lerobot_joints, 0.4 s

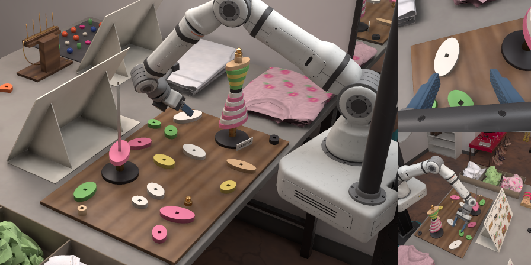R joints -22 57 85 -46 66 -39, 632 78 107, 2 -70 -71, -100 -3 -1, 75. Torso joints 600. Camera -638 1394 1144, 57 -63 -52, -73 -69 4
{"j1.pos": -22.5, "j2.pos": 57.2, "j3.pos": 85.1, "j4.pos": -46.3, "j5.pos": 65.7, "j6.pos": -38.6, "grip.pos": 68, "t1.pos": 600.1}

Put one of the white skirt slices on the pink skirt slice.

{"j1.pos": -14.1, "j2.pos": 66.1, "j3.pos": 68.5, "j4.pos": -40.8, "j5.pos": 74.6, "j6.pos": -40.2, "grip.pos": 68, "t1.pos": 600.1}
